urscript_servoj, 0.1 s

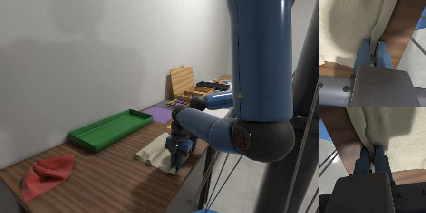R joints -45 -22 105 -1 -82 -45, 238 -65 13, 3 0 -100, 100 0 3, 12. L joints -38 -25 107 -1 -81 -52, 236 98 13, 3 0 -100, -100 0 -3, 13. Torso joints 777. Base. Camera -2 626 456, 50 -80 -32, -84 -54 4
servoj([-0.7799, -0.3755, 1.8293, -0.0216, -1.4280, -0.7880]) # right
rq_move(222) # right
servoj([-0.6659, -0.4374, 1.8695, -0.0203, -1.4053, -0.9005]) # left
rq_move(220) # left
set_torso([0.777])
set_base([0.000, 0.000, 0.0000])

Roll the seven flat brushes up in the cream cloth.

servoj([-0.7813, -0.3768, 1.8214, -0.0206, -1.4215, -0.7866]) # right
rq_move(231) # right
servoj([-0.6626, -0.4393, 1.8647, -0.0195, -1.4003, -0.9038]) # left
rq_move(230) # left
